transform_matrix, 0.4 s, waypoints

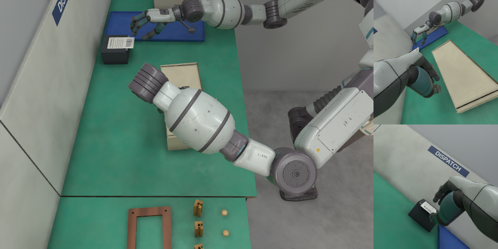R 883 -241 914, 71 11 -69, 66 25 71, 36, tips 22 30 153, 30 86 154, 6 86 154. L 766 207 965, -2 1 -100, -12 99 2, 13, tips 21 -42 153, 30 -75 155, 6 -75 154. Base. Camera 673 900 1790, 0 -59 -80, -100 0 0
right matrix: -0.246 0.656 0.714 0.883 0.963 0.247 0.106 -0.241 -0.107 0.713 -0.693 0.914; gripper: 0.036; thumb: 0.022 0.030 0.153; index: 0.030 0.086 0.154; middle: 0.006 0.086 0.154
left matrix: -0.993 -0.115 -0.016 0.766 -0.116 0.993 0.014 0.207 0.014 0.016 -1.000 0.965; gripper: 0.013; thumb: 0.021 -0.042 0.153; index: 0.030 -0.075 0.155; middle: 0.006 -0.075 0.154
base: 0.000 0.000 0.000

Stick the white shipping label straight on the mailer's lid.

right matrix: -0.240 0.654 0.717 0.894 0.965 0.243 0.101 -0.238 -0.108 0.716 -0.689 0.903; gripper: 0.037; thumb: 0.022 0.029 0.153; index: 0.030 0.087 0.155; middle: 0.006 0.087 0.154
left matrix: -0.993 -0.115 -0.015 0.765 -0.115 0.993 0.014 0.207 0.013 0.015 -1.000 0.966; gripper: 0.012; index: 0.030 -0.074 0.155
